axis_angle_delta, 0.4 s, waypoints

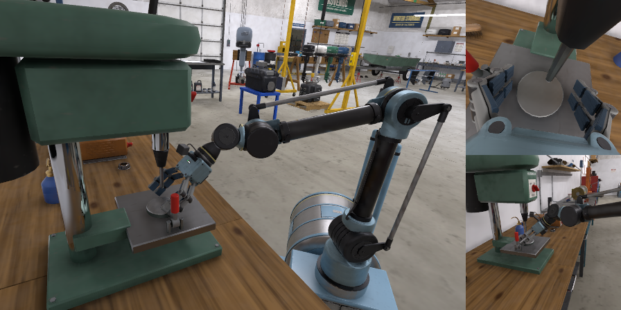R 598 -595 146, 54 -54 -64, -70 -71 0, 108. Camera 1199 -258 577, -90 -21 -39, -26 96 7

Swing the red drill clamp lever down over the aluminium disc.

position: -2.6 4.6 3.6; rotation: 1.00 0.00 -0.07 0.4; gripper: 6.5
